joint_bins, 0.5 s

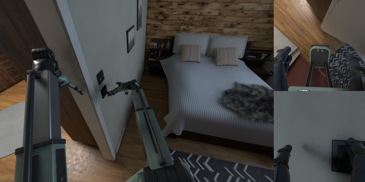R joints 22 88 156 56 -56 -169, 776 -271 1084, 76 44 -49, -55 82 -12, 126, tips 0 -75 146, 12 74 147, -12 74 146. L joints -13 116 227 0 -115 103, 626 43 1260, 0 0 -100, 0 -100 0, 126, tips 0 75 145, 12 -74 147, -12 -74 147. Torso joints 715. Camera 41 -37 1696, 63 -42 -65, -55 -84 1

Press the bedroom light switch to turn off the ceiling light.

145 127 114 134 114 116 255 128 128 128 128 128 128 128 128 128 128 128 128 128 128 128 255 128 128 128 128 128 128 128 128 128 128
